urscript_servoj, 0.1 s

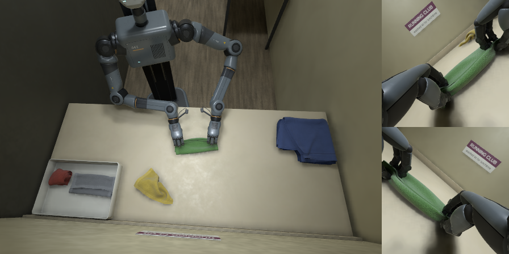R joints 31 14 -63 89 -22 -73 81, 579 57 20, 34 0 -94, 94 -5 34, 5, tips 17 40 122, 25 62 124, 6 62 124, -13 57 121. L joints 27 69 -60 101 -3 -16 76, 611 236 20, 32 -13 -94, -88 34 -34, 5, tips 18 -40 121, 25 -61 124, 6 -62 124, -13 -57 121. Torso joints 642. Base. Camera 984 72 1196, -38 5 -92, 22 97 -4
servoj([0.5432, 0.2428, -1.1020, 1.5494, -0.3833, -1.2759, 1.4082]) # right
rq_move(241) # right
set_thumb([0.017, 0.040, 0.122]) # right
set_index([0.025, 0.062, 0.124]) # right
set_middle([0.006, 0.062, 0.124]) # right
set_ring([-0.013, 0.057, 0.121]) # right
servoj([0.4636, 1.2037, -1.0482, 1.7546, -0.0440, -0.2848, 1.3244]) # left
rq_move(242) # left
set_thumb([0.018, -0.040, 0.121]) # left
set_index([0.025, -0.061, 0.124]) # left
set_middle([0.006, -0.062, 0.124]) # left
set_ring([-0.013, -0.057, 0.121]) # left
set_torso([0.642])
set_base([0.000, 0.000, 0.0000])

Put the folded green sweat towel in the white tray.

servoj([0.5446, 0.2430, -1.0979, 1.5522, -0.3764, -1.2799, 1.4019]) # right
rq_move(255) # right
set_thumb([0.018, 0.049, 0.119]) # right
set_index([0.024, 0.055, 0.122]) # right
set_middle([0.006, 0.058, 0.123]) # right
set_ring([-0.014, 0.057, 0.121]) # right
servoj([0.4641, 1.2038, -1.0462, 1.7574, -0.0417, -0.2947, 1.3270]) # left
rq_move(255) # left
set_thumb([0.018, -0.047, 0.119]) # left
set_index([0.024, -0.053, 0.122]) # left
set_middle([0.006, -0.057, 0.123]) # left
set_ring([-0.014, -0.057, 0.121]) # left
